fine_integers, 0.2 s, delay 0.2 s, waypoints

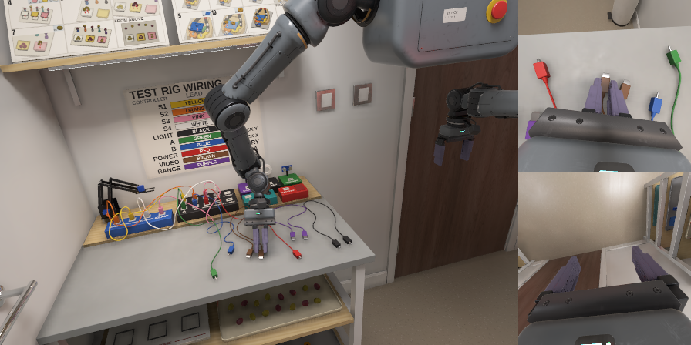R 175 -260 960, 0 0 -100, 0 100 0, 94. L 82 459 818, -60 16 -78, 26 96 0, 15. Base. Camera -687 553 1431, 90 -13 -41, -19 -98 -10
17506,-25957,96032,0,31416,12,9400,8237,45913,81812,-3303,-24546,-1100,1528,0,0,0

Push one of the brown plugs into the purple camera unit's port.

17462,-26035,96138,1,31416,-1,9400,8237,45913,84812,-3495,-25728,-919,0,12,74,1
